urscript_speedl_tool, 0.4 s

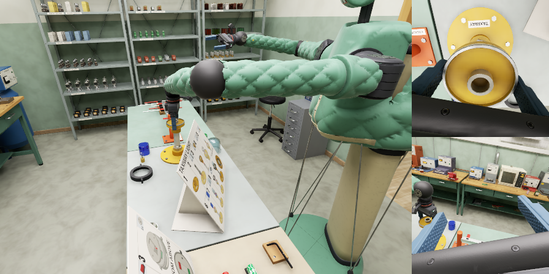R 31 145 1520, -90 7 -43, -42 -37 83, 110. L -171 502 1128, 0 100 0, 0 0 -100, 98. Base. Camera 1474, -1 46 89, 100 2 0

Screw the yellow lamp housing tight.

speedl(in_tool([0.000, 0.000, 0.000, 0.00, 0.00, 0.00]), a=5) # right
rq_move(0) # right
speedl(in_tool([0.000, 0.000, -0.002, 0.00, 0.00, 1.89]), a=5) # left
rq_move(40) # left
set_base([0.000, 0.000, 0.000])
